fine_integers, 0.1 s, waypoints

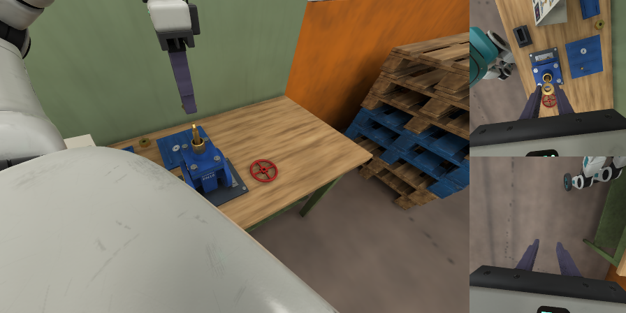R 382 -588 1128, 0 0 -100, 40 92 0, 45. L 309 338 1143, 1 1 -100, 46 89 1, 32. Base. Head 40 49. Camera 130 51 1327, 50 43 -75, 64 -76 0
38162,-58770,112781,6428,30702,7,4544,30919,33763,114337,7421,30480,140,3207,0,0,0,7004,8502

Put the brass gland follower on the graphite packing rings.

38164,-58785,112769,6319,30754,100,4544,30891,33811,112672,7534,30530,-23,2720,-34,2,1,6996,8501
